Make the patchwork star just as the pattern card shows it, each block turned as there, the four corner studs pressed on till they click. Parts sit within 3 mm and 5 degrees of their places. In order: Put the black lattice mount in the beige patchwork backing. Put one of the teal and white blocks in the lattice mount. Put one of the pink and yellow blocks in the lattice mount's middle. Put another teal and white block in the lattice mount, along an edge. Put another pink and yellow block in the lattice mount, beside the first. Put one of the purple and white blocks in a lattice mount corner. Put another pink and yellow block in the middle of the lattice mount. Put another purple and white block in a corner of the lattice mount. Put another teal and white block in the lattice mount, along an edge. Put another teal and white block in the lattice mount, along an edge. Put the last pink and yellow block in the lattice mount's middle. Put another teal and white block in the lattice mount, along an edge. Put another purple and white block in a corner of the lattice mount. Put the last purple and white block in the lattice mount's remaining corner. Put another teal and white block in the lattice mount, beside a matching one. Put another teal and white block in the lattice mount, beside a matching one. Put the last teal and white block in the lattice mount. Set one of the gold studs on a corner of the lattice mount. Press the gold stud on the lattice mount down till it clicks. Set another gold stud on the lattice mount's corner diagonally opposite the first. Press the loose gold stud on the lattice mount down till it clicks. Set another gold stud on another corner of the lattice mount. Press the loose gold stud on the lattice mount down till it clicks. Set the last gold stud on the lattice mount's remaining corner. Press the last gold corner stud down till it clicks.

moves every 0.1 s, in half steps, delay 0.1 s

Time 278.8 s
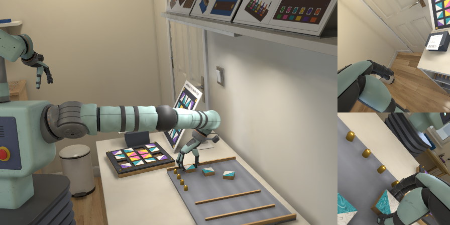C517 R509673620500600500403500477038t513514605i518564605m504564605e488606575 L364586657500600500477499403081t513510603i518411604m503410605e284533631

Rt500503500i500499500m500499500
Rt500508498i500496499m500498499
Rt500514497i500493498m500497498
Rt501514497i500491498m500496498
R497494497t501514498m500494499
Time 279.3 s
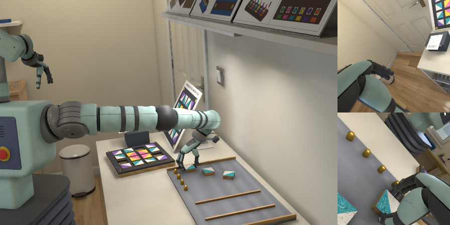C517 R509673620500600500403500477036t513516604i518563605m504564605e488606575 L364586657500600500477499403081t513510603i518411604m503410605e284533631

R496482499
R496468500
R484462502t501514497
R465462508500498500500
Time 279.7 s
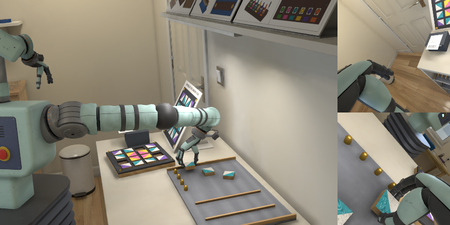C517 R507668621500600500403500477035t513515605i518563605m504564605e489603573 L364586657500600500477499403081t513510603i518411604m503410605e284533631

R433464519500496500500
R405466530500496500500
R388474534500494500500
R380484538501494503500
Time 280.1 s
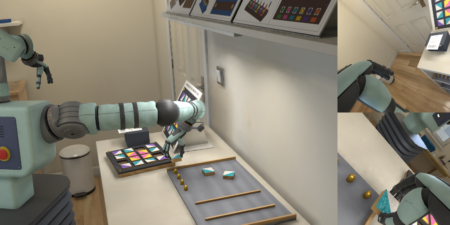C517 R489662627501600499404501473035t513516604i518563605m504564605e490599570 L364586657499600500477499403081t513510603i518411604m503410605e284533631

R380492538501494503500
R380498538501494503500
R380502539501494503500
R380506539
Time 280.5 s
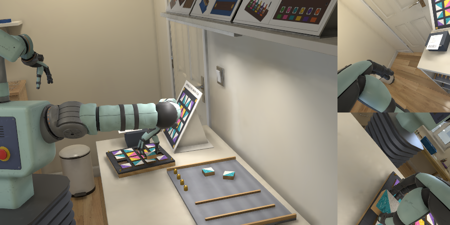C517 R463662636501600500405500468035t513516604i518563605m504564605e489604575 L364586657499600500477499403081t513510603i518411604m503410605e284533631

R385512537500496500500
R393514534500494500500
R420510525501496503500
R449506515501498503500
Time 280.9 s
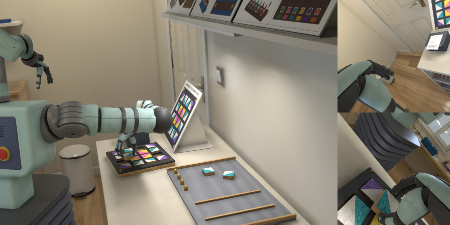C517 R441665643500600499406500465035t513516604i518563605m504564605e484612586 L364586658500600500477499403081t513510603i518411604m503410605e284533631

R476502506
R491500501
hold
hold
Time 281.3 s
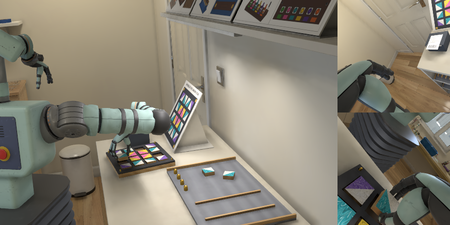C517 R438666644500600500406500465035t513516604i518563605m504564605e483613588 L364586657500600500477500403081t513510603i518411604m503410605e284533631

R498506499
R498514499
R498516499
R498514499
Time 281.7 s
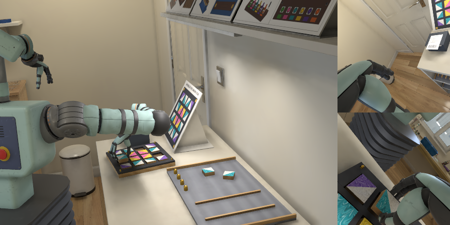C517 R438669644500600500406500465035t513516604i518563605m504564605e482614588 L364586658500600500477499403081t513510603i518411604m503410605e284533631

R498510499
R498504499
R499500497
hold
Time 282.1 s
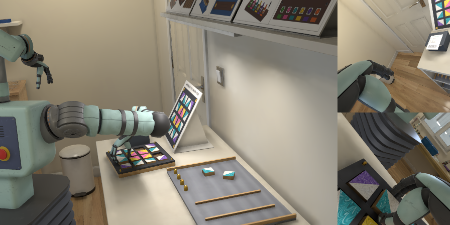C517 R438671644500600500406500465035t513516604i518563605m504564605e482615588 L364586657500600500477499403081t513510603i518411604m503410605e284533631

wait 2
Rt501507499i500495499m500497499
Rt500499500i500499500m500499500
Ri500501500m500501500
Rt500499500i500502500m500502500
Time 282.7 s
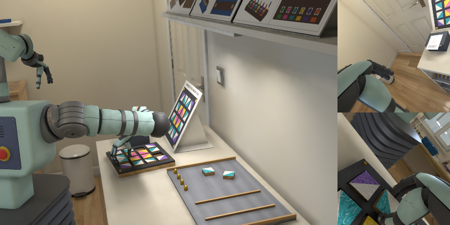C517 R438671644500600500406500465038t513513605i518564605m504564605e482615588 L364586657500600500477499403081t513510603i518411604m503410605e284533631

Rt500499500i500503500m500503500
hold
R498490499i500501500m500501500
R498478499
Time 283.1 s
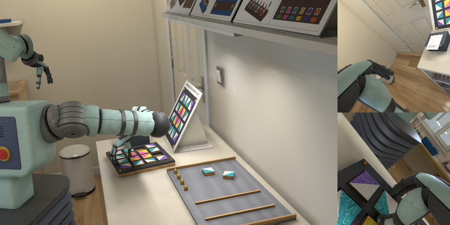C517 R438670644500600500406500465041t513513605i518566605m503567605e482615588 L364586657500600500477499403081t513510603i518411604m503410605e284533631

R500472496502502501500
R505470493502504501500
R524470488500514500500
R548470480500528500500
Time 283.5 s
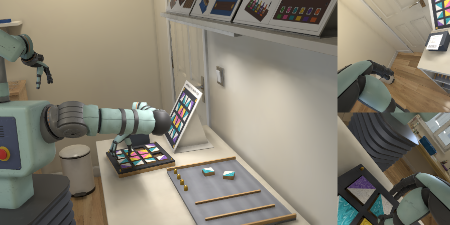C517 R441664643500600501405500470041t513513605i518566605m503567605e484612584 L364586658500600500477499403081t513510603i518411604m503410605e284533631

R570476469498538499500
R587484463498548499500
R594490461500554500500e520476414
R597494460500554500500
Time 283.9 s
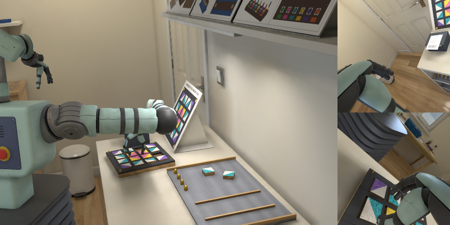C517 R460661636500600500400500505041t513513605i518566605m503567605e490606567 L364586657500600500477499403081t513510603i518411604m503410605e284533631

R595496459500552500500
R594498461501554498500
R596500462501554498500
R597502460498554499500
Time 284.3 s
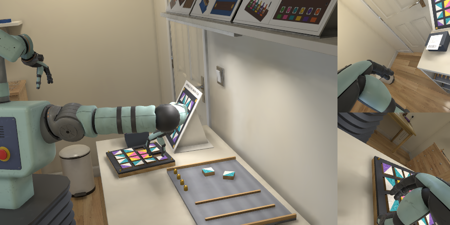C517 R482661628500600501411500545041t513513605i518566605m503567605e491597551 L364586657500600500477499403081t513510603i518411604m503410605e284533631

R595504459498554499500
R595506459500554500500
R596510462501552498500
R596512462501552498500
